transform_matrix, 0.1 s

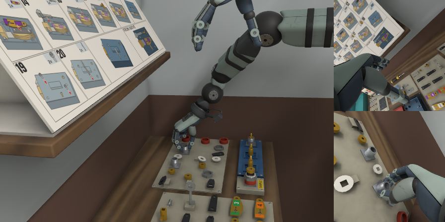R 590 -396 828, 0 0 -100, 98 18 0, 15, tips 13 26 104, 20 55 105, 5 53 105, -8 34 55. L 487 21 1233, 0 0 -100, -100 0 0, 81, tips 13 10 103, 18 -89 104, 3 -89 105, -11 -90 102. Base. Camera 537 585 1320, 10 -93 -34, -99 -9 -6
right matrix: -0.183 0.983 0.005 0.590 0.983 0.183 -0.003 -0.396 -0.004 0.004 -1.000 0.828; gripper: 0.015; thumb: 0.013 0.026 0.104; index: 0.020 0.055 0.105; middle: 0.005 0.053 0.105; ring: -0.008 0.034 0.055
left matrix: 0.000 -1.000 -0.002 0.487 -1.000 0.000 0.002 0.021 -0.002 0.002 -1.000 1.233; gripper: 0.081; thumb: 0.013 0.010 0.103; index: 0.018 -0.089 0.104; middle: 0.003 -0.089 0.105; ring: -0.011 -0.090 0.102
base: 0.000 0.000 0.000

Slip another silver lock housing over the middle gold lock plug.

right gripper: 0.000; thumb: 0.014 0.043 0.098; index: 0.019 0.046 0.103; middle: 0.005 0.046 0.102; ring: -0.008 0.034 0.052
left matrix: 0.000 -1.000 -0.003 0.487 -1.000 0.000 0.002 0.021 -0.002 0.003 -1.000 1.233
